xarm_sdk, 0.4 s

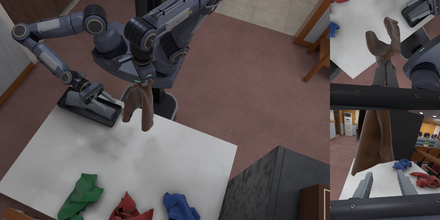R 397 22 1020, 23 97 -8, 95 -20 23, 49. L 368 189 1252, 0 0 -100, -71 -71 0, 2. Base. Camera 799 403 1940, -45 -13 -88, -36 93 5
right.set_servo_cartesian([396.9, 22.4, 1020.5, 108.8, -75.9, 148.5])
right.set_gripper_position(381)
left.set_servo_cartesian([368.5, 188.6, 1252.3, -179.9, 0.2, -45.0])
left.set_gripper_position(18)
base.move(0.0, 0.0, 0.0)

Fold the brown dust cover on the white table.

right.set_servo_cartesian([395.3, 40.9, 1027.4, 101.8, -72.8, 151.7])
right.set_gripper_position(350)
left.set_servo_cartesian([356.2, 188.3, 1252.8, -179.8, 0.3, -32.2])
left.set_gripper_position(0)
base.move(0.1, 0.1, 0.0)
